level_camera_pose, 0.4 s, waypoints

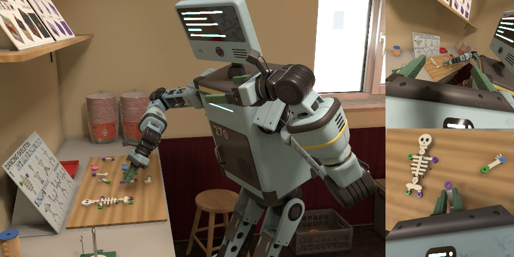R -292 650 1544, -49 82 -29, -50 0 86, 15. L 79 174 1000, -70 16 70, 65 -27 71, 110. Base. Camera 1528, 0 27 96, 100 2 0
R427662636451582471450500586015 L520543500430516570565473571110 B500500500

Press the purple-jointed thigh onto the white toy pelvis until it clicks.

R432664627464582455421500562000
